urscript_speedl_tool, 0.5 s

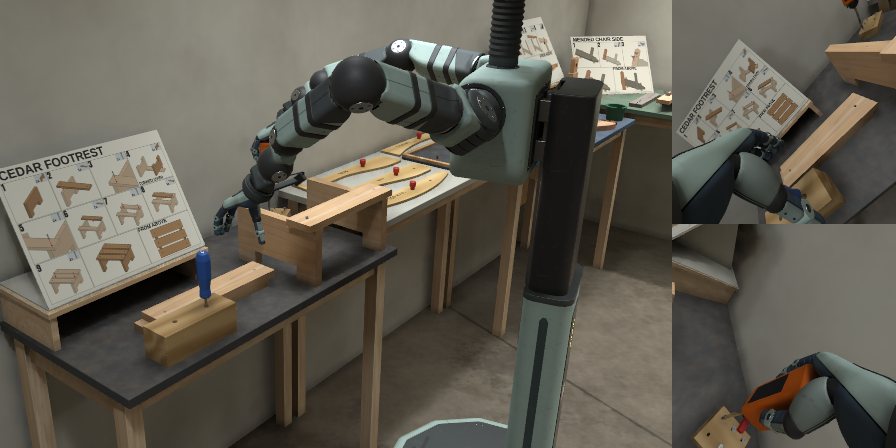R -180 627 1979, -2 100 0, -99 -2 13, 36, tips 11 15 104, 18 63 106, 4 64 105, -10 64 102. L -184 614 1426, -1 100 0, 83 1 -55, 81, tips 12 11 103, 18 -89 104, 3 -89 105, -11 -90 102. Base. Camera 832, 1 38 92, 100 -2 0

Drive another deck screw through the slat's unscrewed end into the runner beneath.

speedl(in_tool([0.001, -0.001, 0.009, 0.00, 0.00, 0.00]), a=5) # right
rq_move(189) # right
set_thumb([0.000, 0.000, 0.000]) # right
set_index([0.000, 0.000, 0.000]) # right
set_middle([0.000, 0.000, 0.000]) # right
set_ring([0.000, 0.000, 0.000]) # right
speedl(in_tool([0.000, 0.000, 0.000, 0.00, 0.00, 0.00]), a=5) # left
rq_move(0) # left
set_thumb([0.000, 0.000, 0.000]) # left
set_index([0.000, 0.000, 0.000]) # left
set_middle([0.000, 0.000, 0.000]) # left
set_ring([0.000, 0.000, 0.000]) # left
set_base([0.000, 0.000, 0.000])
